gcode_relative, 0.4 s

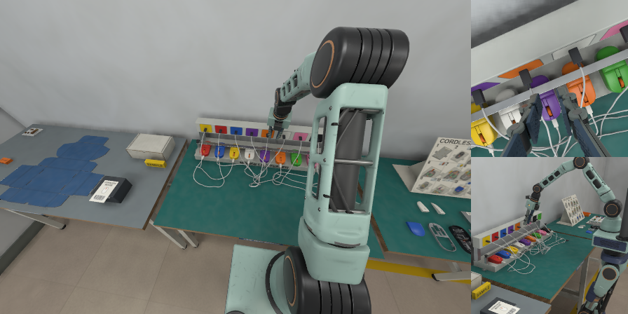R 646 33 211, 31 -3 -95, -13 -99 -1, 26. Base. Camera -3 146 770, 64 9 -76, 14 -99 0

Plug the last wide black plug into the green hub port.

G91 G1 X-70.2 Y-57.6 Z-7.3 A0.0 B0.2 C-16.6 S25.9
